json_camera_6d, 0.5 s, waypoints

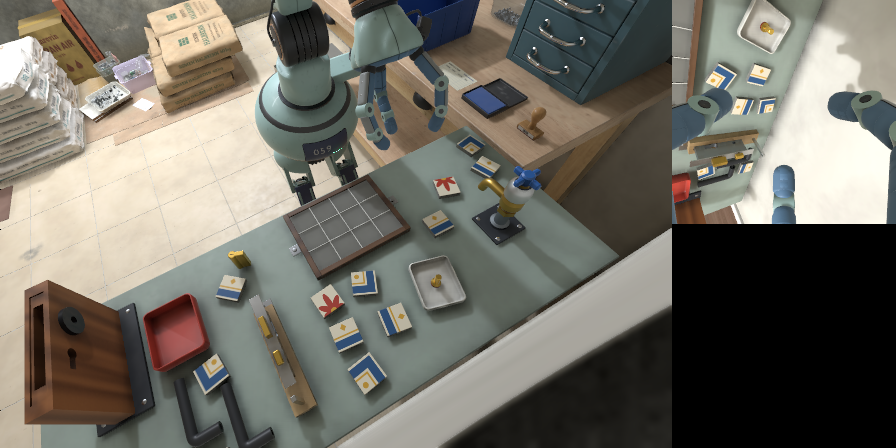R 96 -137 468, 30 86 41, 18 37 -91, 73, tips 0 -48 147, 37 21 147, -37 21 147. Base. Camera 642, -9 -52 -85
{"arm": {"position": [0.096, -0.137, 0.468], "rotation": [0.935, -0.351, 0.044, 0.181, 0.367, -0.912], "gripper": 0.073, "thumb": [0.000, -0.048, 0.147], "index": [0.037, 0.021, 0.147], "middle": [-0.037, 0.021, 0.147]}, "base": [0.000, 0.000, 0.000]}

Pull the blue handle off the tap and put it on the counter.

{"arm": {"position": [0.265, -0.140, 0.485], "rotation": [0.780, -0.567, 0.264, 0.553, 0.428, -0.715], "gripper": 0.065, "thumb": [0.000, -0.041, 0.146], "index": [0.036, 0.020, 0.147], "middle": [-0.036, 0.020, 0.147]}, "base": [0.000, 0.000, 0.000]}
